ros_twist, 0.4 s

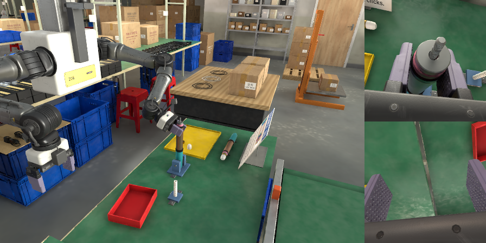R 478 -543 1034, 0 0 -100, 0 100 0, 94. L 636 5 959, 91 3 -42, 3 -100 0, 32. Base. Camera 1030 -935 1496, -34 83 -44, 92 40 3

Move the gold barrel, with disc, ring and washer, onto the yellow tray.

right_twist: {linear: {x: 0.000, y: 0.000, z: 0.000}, angular: {x: 0.00, y: 0.00, z: 0.00}}
right_gripper: {position: 0.094}
left_twist: {linear: {x: -0.002, y: 0.001, z: 0.033}, angular: {x: 0.00, y: 0.00, z: 0.00}}
left_gripper: {position: 0.026}
cmd_vel: {linear: {x: 0.000, y: 0.000}, angular: {z: 0.000}}
